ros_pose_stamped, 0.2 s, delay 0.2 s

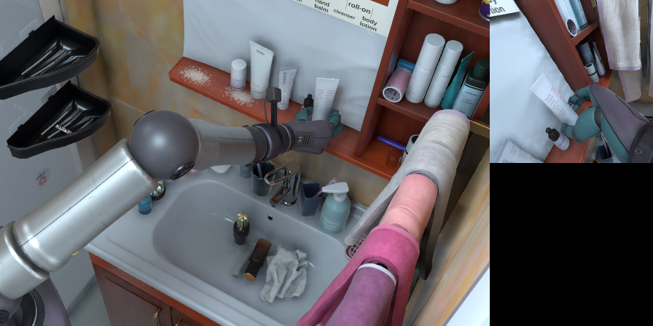R 812 96 492, 71 56 -43, 63 -78 2, 31, tips 16 23 124, 24 69 125, 6 68 125, -10 43 56, -22 42 51. Camera 113 -543 1542, 37 47 -80, 82 -57 4
pose: {position: {x: 0.8125, y: 0.0961, z: 0.4916}, orientation: {x: -0.796, y: -0.286, z: -0.506, w: 0.170}}
gripper: {position: 0.0307}
thumb: {thumb_x: 0.0160, thumb_y: 0.0227, thumb_z: 0.1240}
index: {index_x: 0.0240, index_y: 0.0685, index_z: 0.1253}
middle: {middle_x: 0.0063, middle_y: 0.0683, middle_z: 0.1253}
ring: {ring_x: -0.0099, ring_y: 0.0428, ring_z: 0.0561}
little: {little_x: -0.0219, little_y: 0.0419, little_z: 0.0508}

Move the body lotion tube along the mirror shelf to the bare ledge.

pose: {position: {x: 0.8344, y: 0.0870, z: 0.4743}, orientation: {x: -0.790, y: -0.294, z: -0.504, w: 0.187}}
gripper: {position: 0.0160}
thumb: {thumb_x: 0.0160, thumb_y: 0.0337, thumb_z: 0.1220}
index: {index_x: 0.0234, index_y: 0.0631, index_z: 0.1241}
middle: {middle_x: 0.0060, middle_y: 0.0637, middle_z: 0.1232}
ring: {ring_x: -0.0100, ring_y: 0.0430, ring_z: 0.0561}
little: {little_x: -0.0216, little_y: 0.0419, little_z: 0.0507}
